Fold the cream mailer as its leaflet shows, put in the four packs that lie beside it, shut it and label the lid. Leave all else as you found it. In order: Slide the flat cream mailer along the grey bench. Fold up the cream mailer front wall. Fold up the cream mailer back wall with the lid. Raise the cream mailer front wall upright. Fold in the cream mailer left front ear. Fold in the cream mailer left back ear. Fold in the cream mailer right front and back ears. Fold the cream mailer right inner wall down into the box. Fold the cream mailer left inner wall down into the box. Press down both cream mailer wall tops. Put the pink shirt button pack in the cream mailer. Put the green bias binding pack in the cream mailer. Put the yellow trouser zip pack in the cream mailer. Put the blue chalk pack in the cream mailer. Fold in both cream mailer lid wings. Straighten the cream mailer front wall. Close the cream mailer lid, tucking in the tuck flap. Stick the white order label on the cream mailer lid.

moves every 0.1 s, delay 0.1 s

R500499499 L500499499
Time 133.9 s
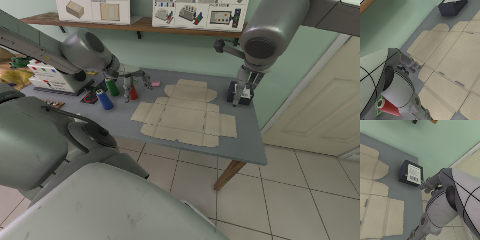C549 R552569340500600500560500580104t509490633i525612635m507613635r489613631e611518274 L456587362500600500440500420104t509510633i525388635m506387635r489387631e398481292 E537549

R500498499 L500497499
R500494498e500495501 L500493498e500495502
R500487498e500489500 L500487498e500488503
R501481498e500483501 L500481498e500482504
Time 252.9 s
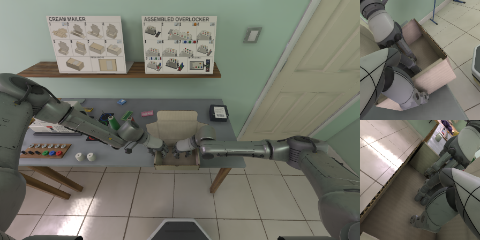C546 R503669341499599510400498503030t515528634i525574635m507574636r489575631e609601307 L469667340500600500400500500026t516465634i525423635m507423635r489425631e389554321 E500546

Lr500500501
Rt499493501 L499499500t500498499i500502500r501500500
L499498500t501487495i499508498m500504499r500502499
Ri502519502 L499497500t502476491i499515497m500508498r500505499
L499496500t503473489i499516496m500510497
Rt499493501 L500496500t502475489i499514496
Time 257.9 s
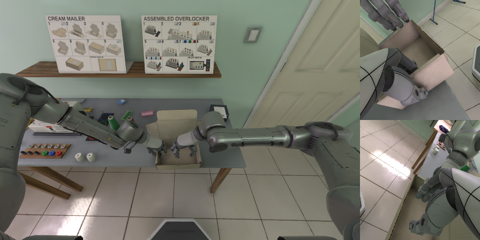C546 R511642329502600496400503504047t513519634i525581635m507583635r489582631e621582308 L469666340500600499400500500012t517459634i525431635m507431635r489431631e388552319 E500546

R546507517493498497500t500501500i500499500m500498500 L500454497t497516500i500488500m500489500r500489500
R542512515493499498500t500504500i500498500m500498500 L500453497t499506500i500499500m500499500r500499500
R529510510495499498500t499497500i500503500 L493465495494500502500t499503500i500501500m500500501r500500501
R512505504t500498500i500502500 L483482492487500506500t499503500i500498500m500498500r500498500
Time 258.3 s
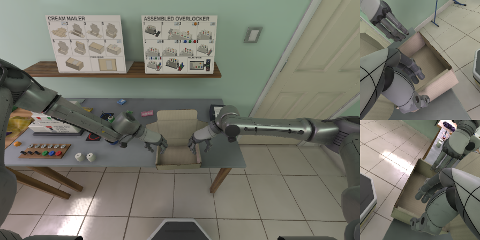C546 R528645335505599487400505501041t514523634i525579635m506581635r489581631e626575304 L468651339501600500400501500036t515473634i525421635m507422635r489422631e387539318 E500546

L482494493487500506500t499507500i500493500m500493500r500493500
R499500499 Li500495500m500495500r500495500
Lm500499500r500498500
Li500501500
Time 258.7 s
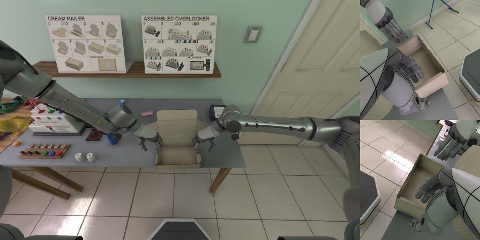C546 R531647336507599485400507500044t514521634i525581635m506581635r489581631e627575304 L463646336495599486400495500044t514478634i525418635m507418635r489418631e393528319 E500546

Li500502500
L500500499
hold
L499500499
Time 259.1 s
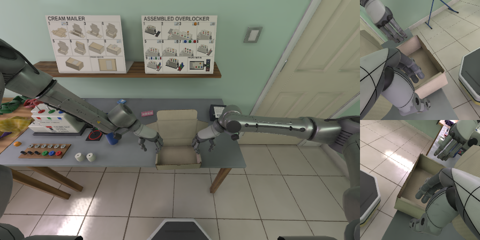C546 R531647336507599485400507500044t514521634i525581635m506581635r489581631e627575304 L463646336495599486400495501043t514479634i525419635m507419635r489418631e393528319 E500546

hold
hold
hold
R502507506500497500500 L502507498500497500500
R504514511500495500500 L504514498500494500500
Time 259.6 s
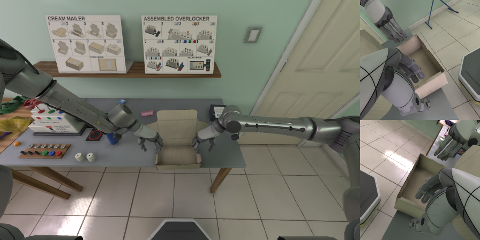C546 R531647336507599485400507500044t514521634i525581635m506581635r489581631e627575304 L463646336494599486400495501043t514479634i525419635m507419635r489418631e393528319 E500546

R504516509500496500500 L503516498
R501513503 L501513499
R502513500 L501511499
R502516499 L500512499
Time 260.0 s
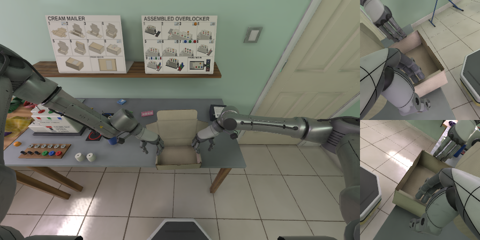C546 R532652340507599486400506495043t514521634i525581635m507579633r489581631e625577306 L464652336495599486400495495043t514479634i525419635m507419634r489418631e392534321 E500546

R503515500m499504504 L498512500
Rm499504505 Lm500497504
hold
Rm499505506 Lm499497505
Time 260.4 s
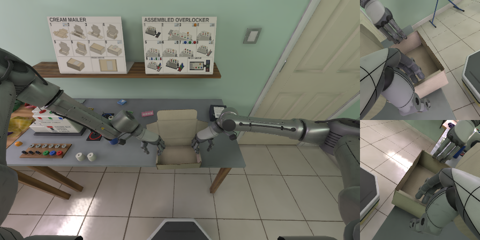C546 R531653341505599487400504495042t514521634i525581635m507576630r489581631e624579307 L465653338497599487400496496042t514479634i525419635m507422631r489418631e391537322 E500546

Rm499506507
Rm498508508 Lm499496506
Rm498509509 Lm499495506
Lm499494507
R505510499m499510509 L497508500m499493507
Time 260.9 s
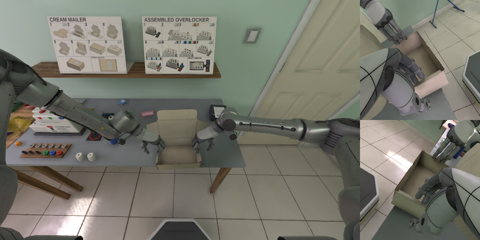C546 R531653342505599487400504495041t514521634i525581635m506575630r489581631e624579307 L465653338498599487400497496042t514479634i525419635m506422632r489418631e391537322 E500546

R505498500m499512509 L497495500m499492507
R509482502498502497500t500498500i500502500m499515508r500502500e505483501 L495482499499496503500t500502500i500498500m500489506r500499500
R524465506500512498500t499494500i500506500m499519505r500506500e521471487 L485476493502483502500t499506500i500494500m500486503r500495500
R541449508504523499500t499492500i500508500m500512499r500508500e537459469 L472475485505470501500t499509500i500491500m501494497r500492500
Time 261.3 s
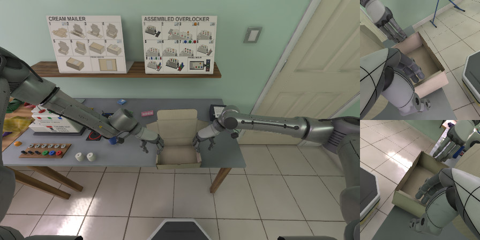C546 R533649341506599486400505496046t514521634i525581635m505584639r489582631e626575305 L464649337497599487400496494046t514479634i525419635m506414639r489418631e391533319 E500546

R553445507506530500500m501501496 L460474489506464501500t499508500i500492500m500498496r500492500
R558448508506533501500m502495496 L455471502506463502500
R561454512505533502500 L457468519505467502500
R561457514505533502500 L462465530505473502500
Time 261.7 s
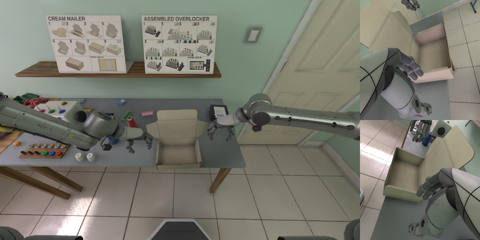C546 R553628346501600492406504534061t512513634i525589635m506591636r489589631e643558288 L449638335500600493415496448062t512488634i525410635m506409636r489409631e369529299 E500546

R560457515505533502500 L467464535504480501500e489480474
R559456513506533501500 L473467531504485500500e492487479
R554458510506531501500 L484480518503492500500e495494489
R547463508505527501500 L494492506e499499498
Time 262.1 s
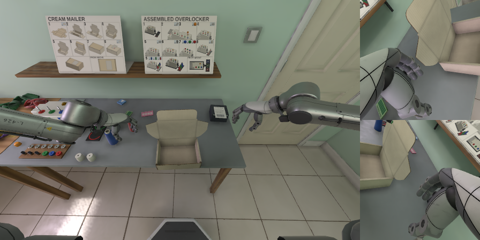C546 R577611352496600500432497573061t512513634i525589635m507589636r489590631e651542266 L435625348500600499435499424063t512489634i525409635m506409636r489409631e362522285 E500546

R529477506503517500500
R511492503
hold
hold
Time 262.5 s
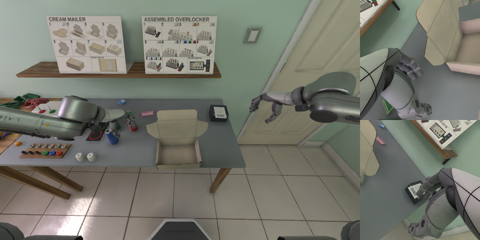C546 R590601355496600506453493588061t512513634i525589635m507589636r489590631e652535257 L434623350500600500437500422063t512489634i525409635m506409636r489409631e362522285 E500546

hold
hold
R500499498
R500499498 L499499499
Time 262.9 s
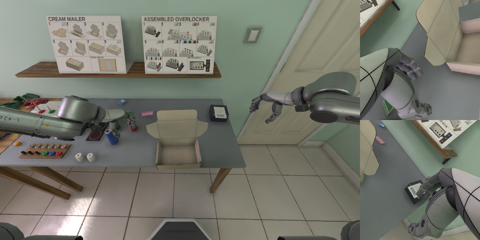C546 R590601355496600506453493588061t512513634i525589635m507589636r489590631e652535257 L434623350500600500437500422063t512489634i525409635m506409636r489409631e362522285 E500546

hold
R499499498
hold
hold
B504501500
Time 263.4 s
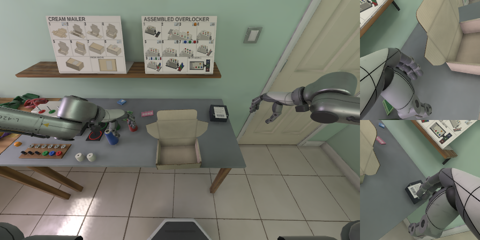C546 R590601354496600506453493588061t512513634i525589635m507589636r489590631e652535257 L434623350500600500437500422063t512489634i525409635m506409636r489409631e362521284 E500546

B514504500
B527508500
B537511500
B542513500
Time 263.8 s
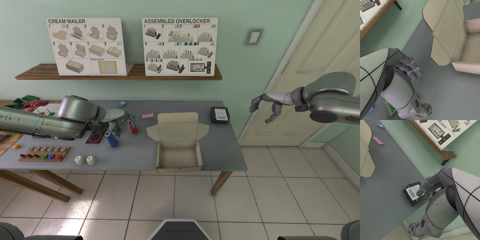C546 R590601355496600506453493588061t512513634i525589635m507589636r489590631e652535257 L433622351500600501437500422063t512489634i525409635m506409636r489409631e362522285 E500546

B540513500
B532510500
B519505500
hold
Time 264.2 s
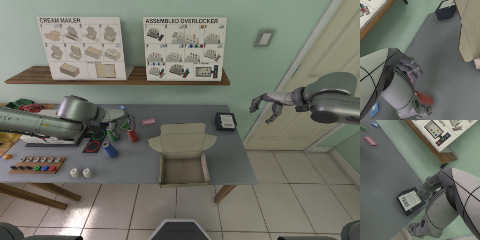C546 R590601353497600505453494588061t512513634i525589635m507589636r489590631e653534253 L434623349500600500437500422063t512488634i525409635m506409636r489409631e363521281 E500546

hold
hold
L500501501
hold
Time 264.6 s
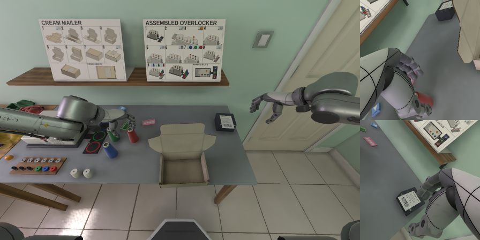C546 R590601355496600506453493588061t512513634i525589635m507589636r489590631e652535257 L433622350500600500437500422063t512489634i525409635m506409636r489409631e361522285 E500546

hold
hold
hold
hold
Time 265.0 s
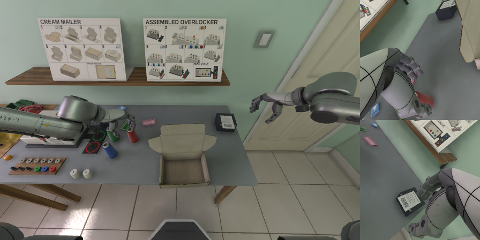C546 R590601354496600506453493588061t512513634i525589635m507589636r489590631e652534257 L434623349500600500437500422063t512489634i525409635m506409636r489409631e362522284 E500546

hold
L503503520500491500500e505511515
L507508541500482500500e512520530
L510518553500477500500e520527542
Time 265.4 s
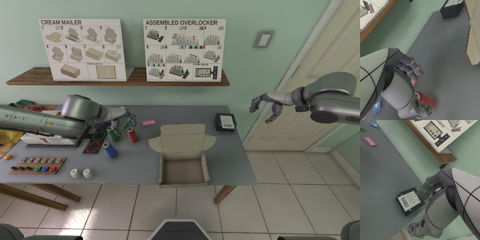C546 R590601355496600506453493588061t512513634i525589635m507589636r489590631e652535257 L435624355500600500444500417063t512489634i525409635m506409636r489409631e362523287 E500546

L510527555501476500500e526532546
L510533556501475500500e529537546
L510536556501475500500e534539545
L510537554502475500500e538539542
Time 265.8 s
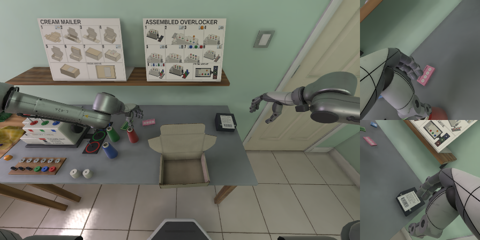C546 R590601354496600506453493588061t512513634i525589635m507589636r489590631e652535256 L438635378500600498475499403063t512489634i525409635m506409636r489409631e372534304 E500546

L510535549502477501500e539537537
L506522531502486501500
L502508512
L499500500502499500500
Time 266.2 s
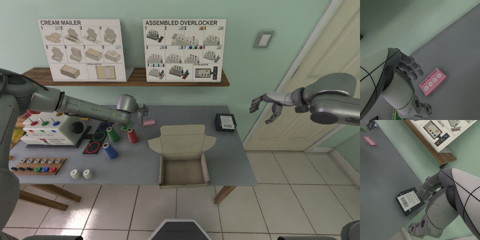C546 R590602354496600506453493588061t512513634i525589635m507589636r489590631e652535256 L441648395500600499500499400063t512489634i525409635m506409636r489409631e386548318 E500546

hold
L499502501501499500500
L502514514500494500500
L504525525500489500500
